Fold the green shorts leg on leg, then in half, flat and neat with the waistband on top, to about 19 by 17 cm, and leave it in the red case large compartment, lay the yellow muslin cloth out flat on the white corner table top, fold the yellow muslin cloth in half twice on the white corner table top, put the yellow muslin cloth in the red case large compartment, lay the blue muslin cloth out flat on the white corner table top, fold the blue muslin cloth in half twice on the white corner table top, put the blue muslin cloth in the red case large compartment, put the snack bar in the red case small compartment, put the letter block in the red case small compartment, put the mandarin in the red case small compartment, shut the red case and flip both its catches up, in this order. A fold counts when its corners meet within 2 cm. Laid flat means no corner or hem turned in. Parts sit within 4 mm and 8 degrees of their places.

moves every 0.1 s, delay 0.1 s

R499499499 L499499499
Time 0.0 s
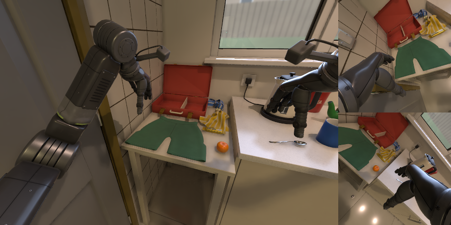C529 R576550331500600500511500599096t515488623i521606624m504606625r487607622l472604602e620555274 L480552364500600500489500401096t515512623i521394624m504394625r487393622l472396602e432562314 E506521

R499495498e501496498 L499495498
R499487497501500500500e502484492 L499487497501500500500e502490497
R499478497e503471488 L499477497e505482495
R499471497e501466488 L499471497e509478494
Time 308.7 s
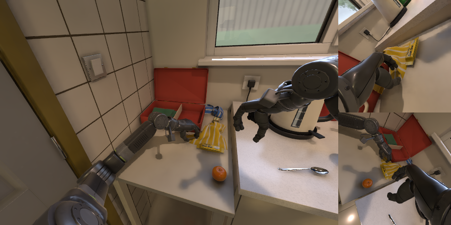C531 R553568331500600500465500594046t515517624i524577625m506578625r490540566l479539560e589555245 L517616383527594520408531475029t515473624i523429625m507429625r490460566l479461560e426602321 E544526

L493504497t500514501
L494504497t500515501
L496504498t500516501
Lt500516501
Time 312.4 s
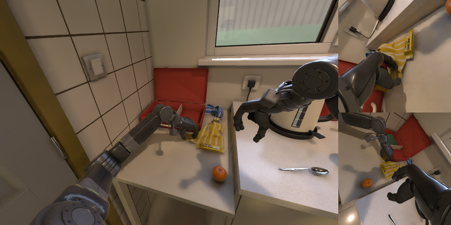C531 R553568331500600500465500594046t515517624i524577625m506578625r490540566l479539560e590555245 L515616385508598519402511482030t515476624i523431626m506431626r490460566l479461559e431596327 E544526

hold
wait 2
L501497499
L500496499500501501500
L500494498
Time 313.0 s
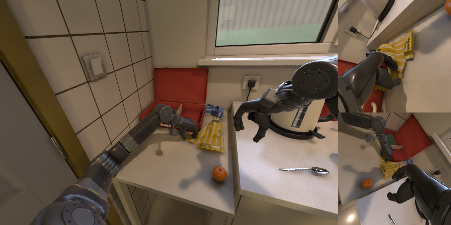C530 R554574336500600500465500594046t515517624i524577625m506578625r490540566l479539560e590561250 L516621390507598519402510483030t515476624i523431626m506431626r490460566l479461559e432602333 E544526

L500492498
L501492499500500501500
L501493501500501502500
L501495503500501503500
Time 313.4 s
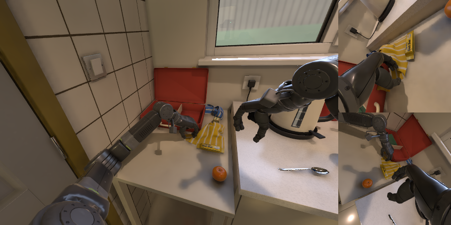C530 R554574336500600500465500594046t515517624i524577625m506578625r490540566l479539560e590561250 L516619391505598519402509483030t515476624i523431626m506431626r490460566l479461559e433600334 E544526

L501495504500502503500
L501496504501501503500
L501497503501501502500
hold
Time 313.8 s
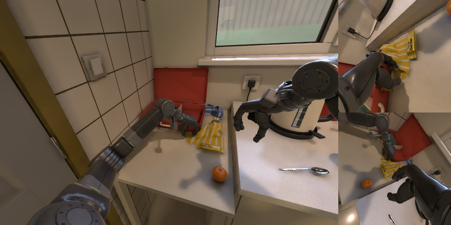C530 R554574336500600500466500594046t515517624i524577625m506578625r490540566l479539560e590561250 L516618393502598520401505485030t515476624i523431626m506431626r490460566l479461559e436599336 E544526

hold
hold
L500498499e505503500
Le511510497
Le516515496
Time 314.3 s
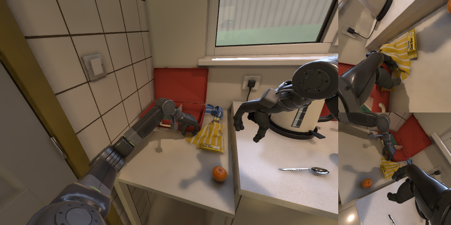C530 R554574336500600500465500594046t515517624i524577625m506578625r490540566l479539560e590561250 L516618393502598520401505485030t515476624i523431626m506431626r490460566l479461559e438601335 E544526

Le518516495
hold
hold
hold
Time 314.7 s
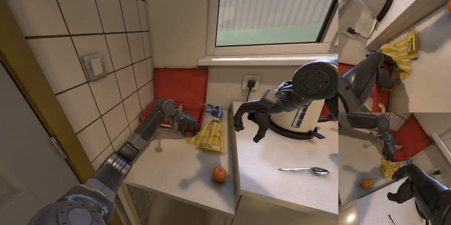C530 R554574336500600500466500594046t515517624i524577625m506578625r490540566l479539560e590561250 L516618393502598520401505485030t515476624i523431626m506431626r490460566l479461559e442605334 E544526

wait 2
L500499498
L500500498500501500500
L500501498
L500502497500501500500
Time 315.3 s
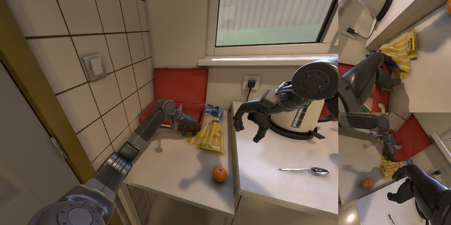C530 R554574336500600500465500594046t515517624i524577625m506578625r490540566l479539560e590561250 L516619393502598520401505486030t515476624i523431626m506431626r490460566l479461559e442605334 E544526

L500503497500502500500
L500503497500502500500
L500502497500502500500
L501501498500502500500
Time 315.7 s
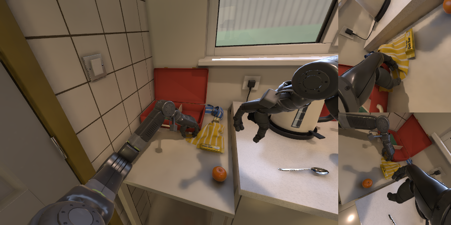C530 R554574336500600500465500594046t515517624i524577625m506578625r490540566l479539560e590561250 L516621392503598519401505489030t515476624i523431626m506431626r490460566l479461559e441606333 E544526

L502500498
L503500498
L504500498
L505499499
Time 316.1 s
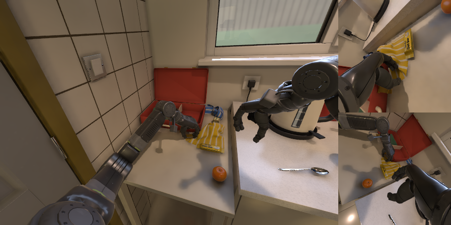C530 R554574336500600500465500594046t515517624i524577625m506578625r490540566l479539560e590561250 L517621392503598519401505490030t515476624i523431626m506431626r490460566l479461559e442606333 E544526

L505499499
L503500499
L501501499
L500501499
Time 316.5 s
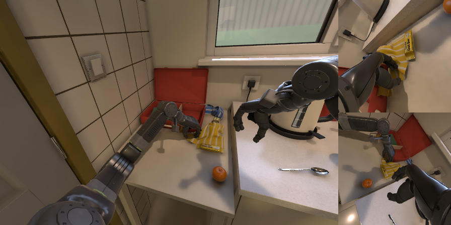C530 R554574336500600500466500594046t515517624i524577625m506578625r490540566l479539560e590561250 L518622392503598519401505490030t515476624i523431626m506431626r490460566l479461559e443606333 E544526

L500502498
L500502498
L500502499
L500502499
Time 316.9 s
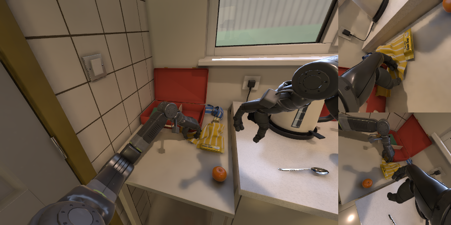C530 R554574336500600500465500594046t515517624i524577625m506578625r490540566l479539560e590561250 L518623392503598519401505490030t515476624i523431626m506431626r490460566l479461559e443606333 E544526

L500499499i501499500
hold
Lt501500500
hold
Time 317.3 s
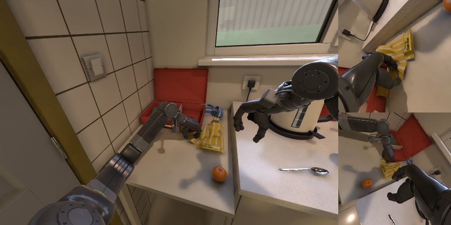C531 R553568331500600500465500594046t515517624i524577625m506578625r490540566l479539560e590555245 L518617387503598519401505490030t515476624i524431625m506431626r490460566l479461559e443601328 E544526

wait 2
Lt500499500
hold
L500500499i499500500
L500501499
Lt501499500
L501502499
Lt501497500i501502500m500502500
L500502499t501495499m500503499
L498502499t501489498i500504499m500505498r500500498l500499498
Lt502484496i499507498m500507497r500500497l501500497
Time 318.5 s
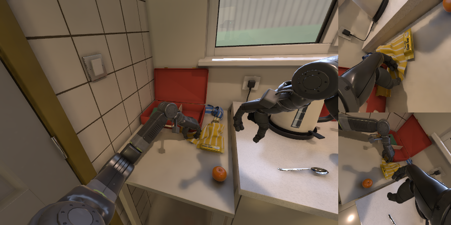C531 R554568332500600500465500594046t515517624i524577625m506578625r490540566l479539560e590556245 L518617387503598520401505490026t515473624i524432625m506433625r490460566l479461559e443601328 E544526

L497502499r500500497l501500497
L496502499i499506499m500504499r500500497l501499498
L496501498t499510503i501497501m500497502r500500503l500500503
L496501498t498507504i501500502m500500503
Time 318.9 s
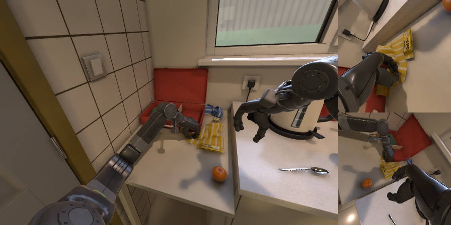C531 R553568331500600500465500594046t515517624i524577625m506578625r490540566l479539560e589555245 L517617387503598519401506490006t517460621i523438624m506440623r490460562l479460556e441601328 E544526

L496501499t499504503
L497502499t499498501i500503501m500504501l500500501
L497503498t500495500i500506500m500505500
Lt500495500i500502500m500505500
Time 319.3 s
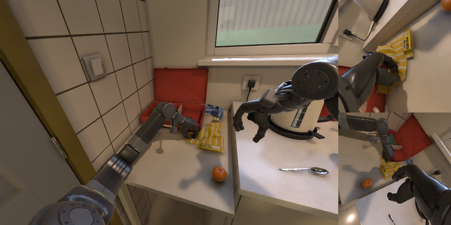C531 R554568331500600500465500594046t515517624i524577625m506578625r490540566l479539560e590555245 L516617387504598520401506490010t515465624i524437626m506441626r490460566l479461559e441601328 E544526

Lt500495500i500501499m500506500
L498503499t500496500i500500499m500505500
Lt500496500m500506500
Lt500495500m500506500
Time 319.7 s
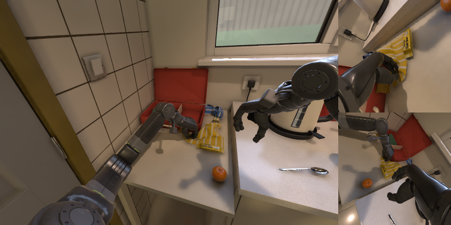C531 R553568331500600500465500594046t515517624i524577625m506578625r490540566l479539560e589555245 L516617387504598520401506490002t515460624i524436626m506448626r490460566l479461560e440601328 E544526

Lt500495500i500501500m500505500
Lt500495500m500504499
Lt500496498i500502499
Lt500490496i499508498m500507496r500500498l500500499
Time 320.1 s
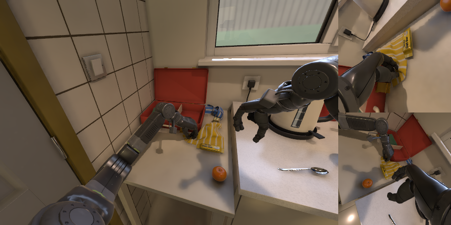C531 R553568331500600500465500594046t515517624i524577625m506578625r490540566l479539560e589555245 L516617387504598520401506490000t515457626i524436626m506450627r490460566l479461560e440601328 E544526

L499502499499500501500i499507499
L499501498498498501500t500499499i500503500m500499498r500500499
L499501497497496500500t499509500i501497501m500490500r500500501l500500501
L498501497495494500500t499513500i501496501m501487500r500500502
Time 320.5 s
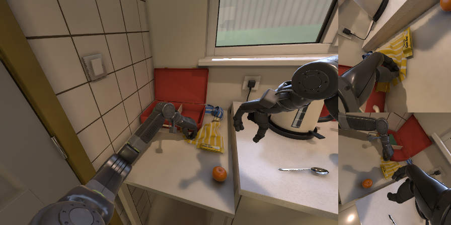C530 R554570334500600500465500594046t515517624i524577625m506578625r490540566l479539560e590557248 L516619390502598517401505487000t516457624i523442625m507447626r490460565l479461559e441602330 E544526

L497501496494493501500t499512500i501495501m499491499
L496501496493492501500t500509500m499496499
L496501496493492501500t500506500i500496500
L496501496494491501500t500502500i500497501
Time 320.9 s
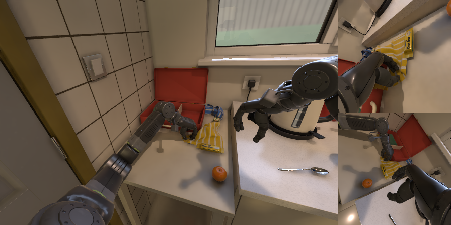C531 R553568331500600500465500594046t515517624i524577625m506578625r490540566l479539560e590555245 L514617386501600510403503478016t515469624i524438625m506438625r490460566l479461560e441601328 E544526

L496501495496490501500t500499500
L495501495498489501500t500497500i501500500m500501500
L495501495498489501500t501492499i500504499m500504499r500500498l500500498
L495501495499489501500t500500501i500503499m500499500r499500500l501500500
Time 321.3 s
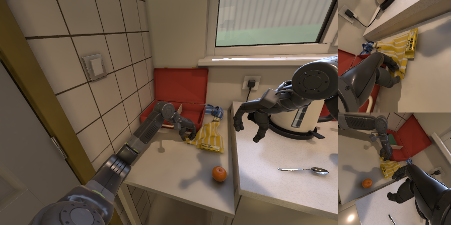C531 R553568331500600500465500594046t515517624i524577625m506578625r490540566l479539560e590555245 L512617384500600505407502464016t515468624i524435626m506438625r490460566l479461560e439602326 E544526

L495501495499489500500t500502501r500500501
L494501495499488500500i500501500m500498500r500500501l500500501
L494500495499488500500t500502500
L494500495499489501500t500503500
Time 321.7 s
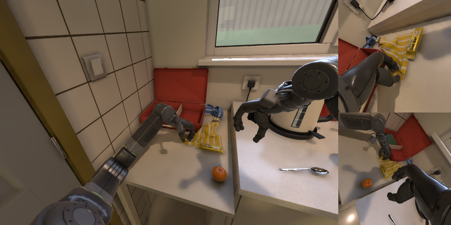C531 R553568331500600500465500594046t515517624i524577625m506578625r490540566l479539560e589555245 L510617383500600503414501450014t515467624i524437625m506438625r490460566l479461560e437603325 E544526

L495500495499489501500i499502500
L495500495499488500500
L494501495499488500500t500499500
L494501495499489501500t500499500i500502500
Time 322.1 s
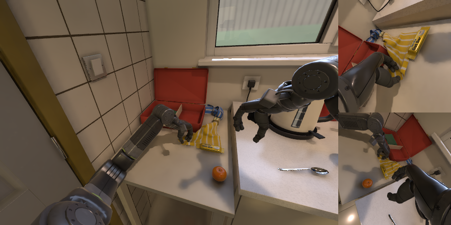C531 R553568331500600500465500594046t515517624i524577625m506578625r490540566l479539560e590555245 L508617381500600502424501435016t515469624i523438625m506438625r490460566l478461560e435605323 E544526

L494500495499489501500
L494501495499489500500
L494501496499489500500
L495501496499489501500
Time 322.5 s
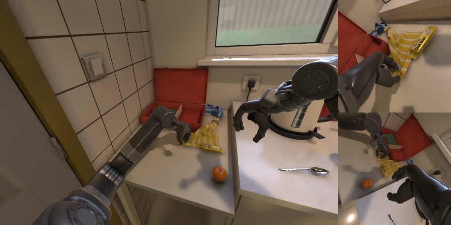C531 R553568331500600500465500594046t515517624i524577625m506578625r490540566l479539560e590555245 L506617380500600501433501426015t515469624i524438626m506438625r490460566l478461560e434606322 E544526

L496501496499490501500
L496501496500492501500
L496501497500495501500
Li500501499
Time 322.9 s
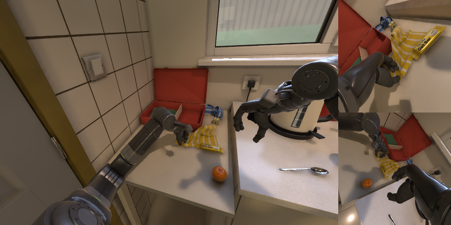C531 R553568331500600500465500594046t515517624i524577625m506578625r490540566l479539560e589555245 L505617379499600500443500418015t515469624i524438626m506438625r490460566l478461560e434607321 E544526

L499501498i500500499
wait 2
L500498499500500500500
L500497499t500501500
L500496499i500500501
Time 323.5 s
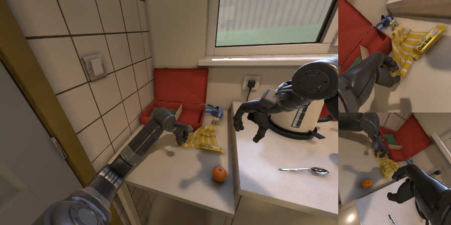C531 R553568331500600500465500594046t515517624i524577625m506578625r490540566l479539560e590555245 L505617379499600500443500418015t515468624i524438625m506438625r490460566l478461560e434607321 E544526

L500494499t500504500i500497501m500497501
L500494498t500509500i500491500m500491500
L500495499500501500500t500509500i500491500m500491500
hold
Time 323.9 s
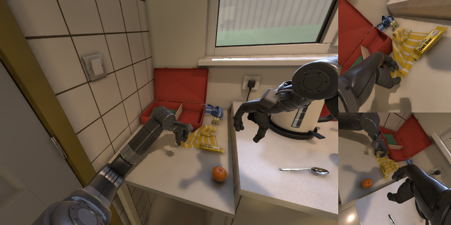C531 R553568331500600500465500594046t515517624i524577625m506578625r490540566l479539560e590555245 L505616379499600500443499418033t515477624i524429625m506429625r490460566l478461560e434606321 E544526

L500497501500502500500
L501498502500503500500
L502498503500504499500
L502499504500503499500
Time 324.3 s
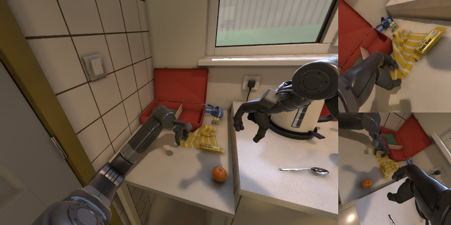C531 R554568331500600500465500594046t515517624i524577625m506578625r490540566l479539560e590555245 L505615380500600500439500421034t515479624i524428626m507430625r490460566l478461560e435606322 E544526

L501499505500503500500m500498501
L501499505500502500500
L501499504m499497501
L500498502500500500500
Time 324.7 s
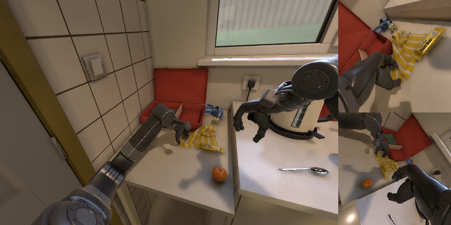C531 R554569332500600500465500594046t515517624i524577625m506578625r490540566l479539560e589555245 L506616382500600500437500422035t515479624i524428626m507428626r490460566l478461560e435605323 E544526

Lm499498500
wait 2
Lm499501500
L499500499m499501499
Lm500502499
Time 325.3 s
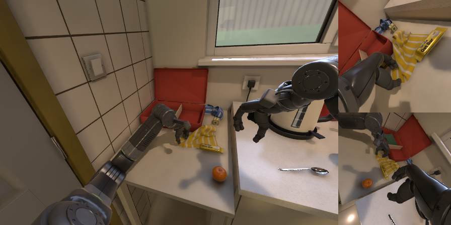C531 R553568331500600500465500594046t515517624i524577625m506578625r490540566l479539560e589555245 L506616382500600499437499422036t515479624i524428626m506426626r490460566l478461560e435605323 E544526

L499501499
L500501499
L500502498
L500502498m499502500
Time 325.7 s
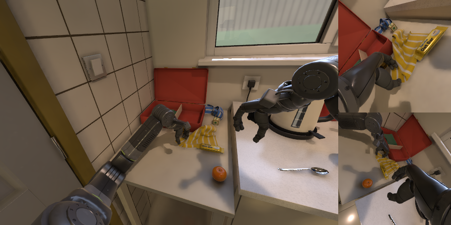C531 R553568331500600500465500594046t515517624i524577625m506578625r490540566l479539560e589555245 L505617382500600500437499422036t515479624i524428626m507427625r490460566l478461560e435605323 E544526

L500502499
L500501499501501499500
L499502499
L499502498500500500500i500499500
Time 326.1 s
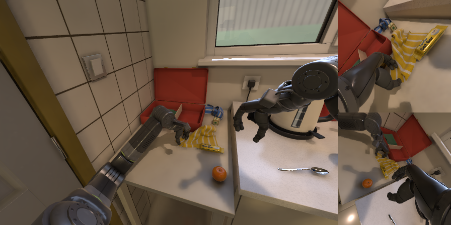C531 R553568331500600500465500594046t515517624i524577625m506578625r490540566l479539560e589555245 L505617382501600500436501423035t515479624i524428626m506428625r490460566l478461560e434606322 E544526

L500499499500500500500
hold
hold
hold
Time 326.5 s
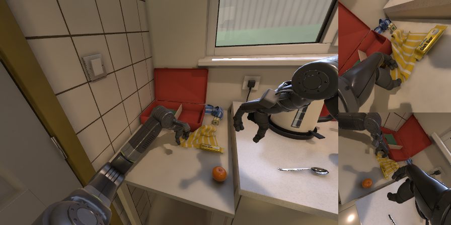C531 R553568331500600500465500594046t515517624i524577625m506578625r490540566l479539560e589555245 L506617382501600500436501423036t515479624i524428625m506428625r490460566l478461560e435606322 E544526

hold
Lm500500501
L499499498500499500500
L499500497
L499501497
L499502497m500501500
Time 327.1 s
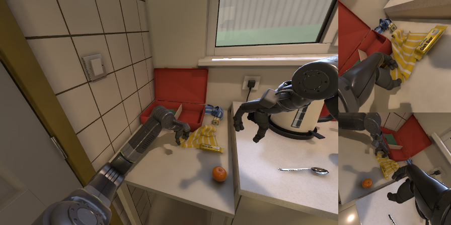C531 R553568331500600500465500594046t515517624i524577625m506578625r490540566l479539560e589555245 L505617382501600501437501423036t515479624i524428625m506427626r490460566l478461560e434606322 E544526

L499502498
L499503498
Li500501500m500502499
Lt500494499i500503499m500504499r500500499l500500499
L499503498t501489498i499506499m500506498r500500497l501500497
Lt501486497i499507499m500507498
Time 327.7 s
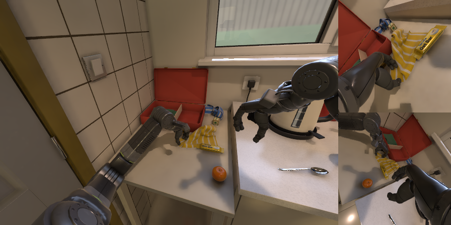C531 R553568331500600500465500594046t515517624i524577625m506578625r490540566l479539560e589555246 L505617382501600500437501423032t515476624i524430625m507428625r490460565l478461559e434606322 E544526

Lt501487497i499506499m499507498r500500497l501499497
L499502498t501491498i500506499m499506499r500500497
L498502497m499505499r500500497l500500498
L498502497t500499500m500504500r500500497l500500498
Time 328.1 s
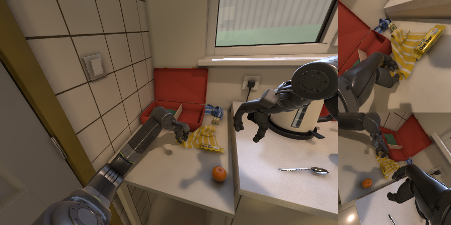C531 R553569331500600500465500594046t515517624i524577625m506578625r490540566l479539560e589555245 L505618381501600501437501423010t516461621i523436624m506436623r490460561l479460556e434606321 E544526

Lt499502501m500502500r500500497l500500498
L499503498t499505502i500501501m500500501l500499498
Lt499505502i500500501r500499499
Lt500505502r500498500
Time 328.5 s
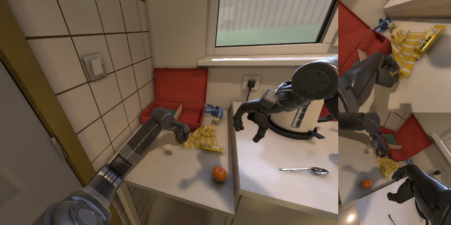C531 R553568331500600500465500594046t515517624i524577625m506578625r490540566l479539560e589555245 L505618381501600501437501423011t516464622i523437624m506437624r490460558l479460553e433606321 E544526

Lm500500501l500500501
L499504498t500505502i500499501m500499501r500500502
L498504497t500506502r500501504l501502503
Li500498501m500498501l500501505
L498504497t500504501i500499500m500499500r500500506l500501505
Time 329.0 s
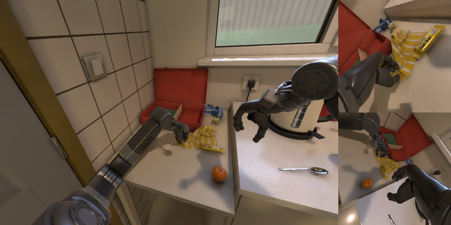C531 R553568332500600500465500594046t515517624i524577625m506578625r490540566l479539560e589555246 L505618381501600501437502422015t516466623i523436625m506436625r491460562l479461556e433606321 E544526

Lt499505501i500501500m500501500l500499503
L498503497t499503501i500503500m500503500l500500502
Lt500498500r499500500l501500500
Lt501490497i499506498m499505498r499500497l500500497
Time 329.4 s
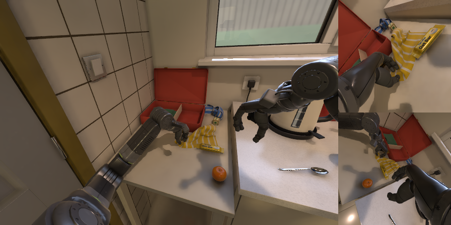C531 R553569332500600500465500594046t515517624i524577625m506578625r490540566l479539560e589555246 L504617381501600501437501422013t515466623i524437625m506438625r490459566l479461559e433606321 E544526

Lt501485495i499508497m499506497l501500497
L499503497t501488496r500500497
Lm500503499r500500497l501499498
Ll501500498
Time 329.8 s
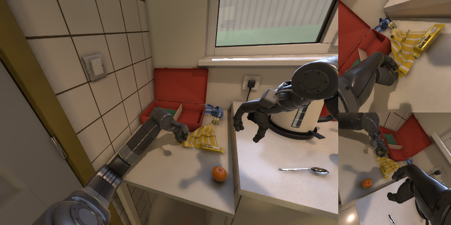C531 R553568331500600500465500594046t515517624i524577625m506578625r490540566l479539560e590555245 L504618380501600501437501422000t516456621i523442623m506442623r490460562l479460556e433607321 E544526

Lr500500497l500500498
Ll500500498
Lr500499497l500500498
Lt500496499i500503500l500499498
Lt500497499r500499498l500499498
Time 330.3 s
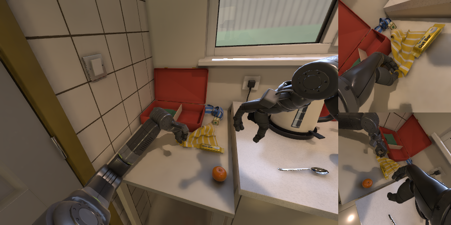C531 R553568331500600500465500594046t515517624i524577625m506578625r490540566l479539560e590555245 L504618380501600501437501422000t516456621i523442624m506442623r490459558l478460552e433607321 E544526

Lt500494498i499504499m500504499r500499498
L500503498i499505499l500499499
Lt500493498m500505499r500499499
Lr500499499
Lt501492497m500505498
Lt501491497i500506499
hold
Li499506498m500506498
Li499506498
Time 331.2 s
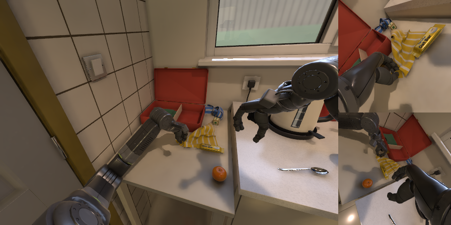C531 R554568332500600500465500594046t515517624i524577625m506578625r490540566l479539560e590555246 L504618381501600501437502422000t517457622i523443625m506443624r490457556l478458551e433607321 E544526

Lt500490496
Lm499506497
L500499499500500500500
L500498498
L500496498500501501500
L500491498i499506498
L500485498
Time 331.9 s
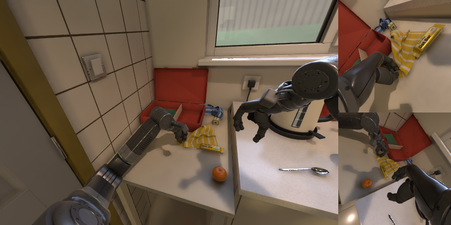C531 R553568331500600500465500594046t515517624i524577625m506578625r490540566l479539560e590555245 L504616380500600501436501423000t517457622i524443625m506443624r490457556l478458551e433606321 E544526

L500482499
L500482500
L500482500501500499500
L500482500
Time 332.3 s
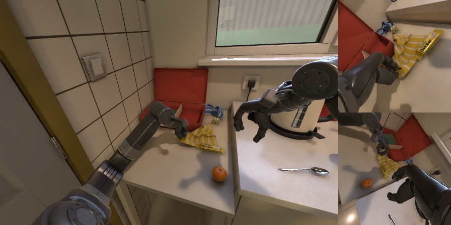C531 R554568331500600500465500594046t515517624i524577625m506578625r490540566l479539560e590555245 L504610380501600501436501423000t517457622i524443625m506443624r490457556l478458551e434603324 E544526

L500482501501500499500
L500483502502499499500
L500484504503499498500
L500484506503499498500
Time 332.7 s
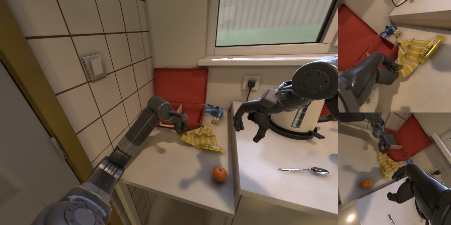C531 R554568331500600500465500594046t515517624i524577625m506578625r490540566l479539560e590555245 L504604382503600504437505422000t517457622i524443625m506443624r490457556l478458551e434601325 E544526

L501484508502499498500
L501485509502499498500
L501486510503499498500
L501485510503499498500
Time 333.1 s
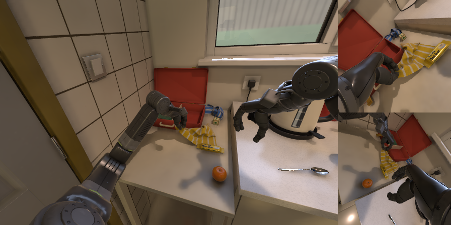C531 R554568331500600500465500594046t515517624i524577625m506578625r490540566l479539560e590555245 L504598386505600507438509422000t517457622i524443625m506443624r490457556l478458551e436599328 E544526

L502485509503499498500
L502485508503499498500
L503485507504498498500
L504486506504498497500
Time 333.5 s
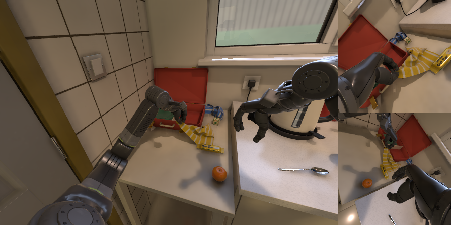C530 R554574336500600500465500594046t515517624i524577625m506578625r490540566l479539560e590561250 L506598395508599511440514421000t517457622i524443625m506444624r490457556l478458551e439602335 E544526

L506486505504498497500
L507486505505498497500
L509486504505498497500
L509488503504498497500
